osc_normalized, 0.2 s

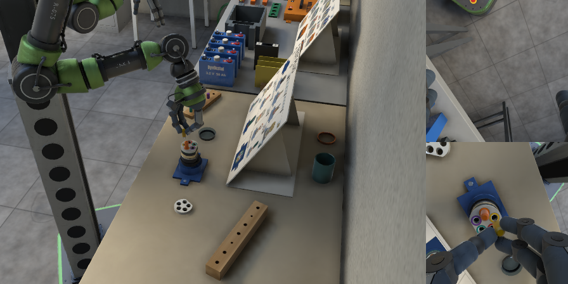R 262 -252 1002, -14 5 -99, -63 77 13, 0, tips 0 -8 146, 12 12 147, -12 4 145. L 271 420 1042, 0 0 -100, -51 86 0, 126, tips 0 75 145, 12 -74 147, -12 -74 147. Base. Camera 55 -1268 1802, 21 74 -64, 96 -27 0

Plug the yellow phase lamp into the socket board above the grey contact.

[0.001, -0.003, -0.083, 0.011, 0.023, 0.000, 1.00, 0.000, 0.000, 0.000, 0.000, 0.000, 0.000, 0.000, 0.000, 0.000, 0.000, 0.000, 0.000, 0.000, 0.000, 0.000, -1.00, 0.000, 0.000, 0.000, 0.000, 0.000, 0.000, 0.000, 0.000, 0.000, 0.000, 0.000, 0.000]
